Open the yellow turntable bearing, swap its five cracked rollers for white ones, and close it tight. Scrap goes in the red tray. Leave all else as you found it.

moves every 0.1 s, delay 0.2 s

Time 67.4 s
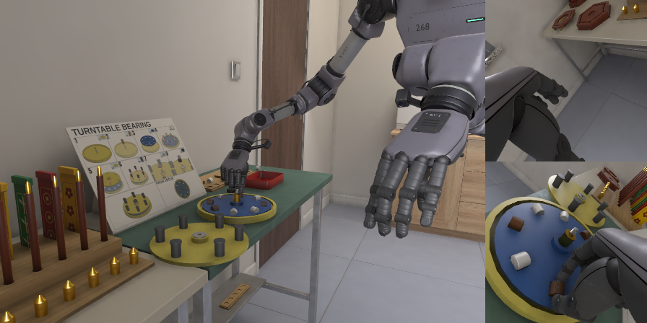C511 R497580532500600500461500408007t515531624i522561626m505543574r489540566l473537559e573498584 L552538363500600500580500560096t515512623i526395624m505394625r484394622l460398603e626510432

R500490500t500508498i499492497m500500497r500500497l500501498
R500482501500501500500t501511497i499489496l500500497
R502482507501507500500m500500497r500500497
R505489514500514500500t502511497i499489496m500500497r500500497l500500498
R510495522500523500500m500500497l500500498
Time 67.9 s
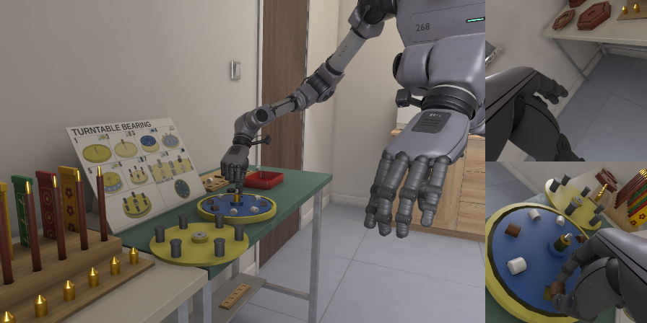C511 R497575532500600500459500409005t514532624i522559625m505543571r489540563l473538557e572495587 L552538363500600500580500560096t515512623i526395624m505394625r484394622l460398603e626510432

R512498528500530500500m500500497r500500497l500500498
R513499530500533500500m500500497r500501497l500501498
R513498530499533500500
R513497529499533501500t503511497m500500497r500501497l500501498
R513497530500534501500
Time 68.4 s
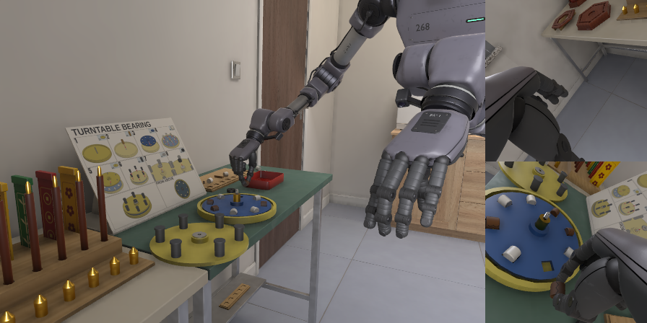C511 R503572545501600501422501438004t514532624i522559625m505544567r488541559l473538554e581486598 L552538363500600500580500560096t515512623i526395624m505394625r484394622l460398603e626510432

R515498534500538500500
R515499538500541500500m500501498r500501499l500501499
R517499542500546500500
R518500546500550500500
R519501548500552500500
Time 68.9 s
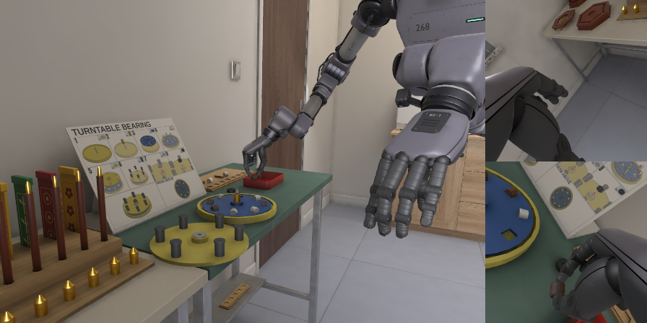C511 R512571562500600500400500500005t515532624i522559625m505544563r488542556l472539552e590479605 L552538363500600500580500560096t515512623i526395624m505394625r484394622l460398603e626510432

R518503545501550500500
R516504538501542500500
R511504525501529500500
R506502515501516499500
hold
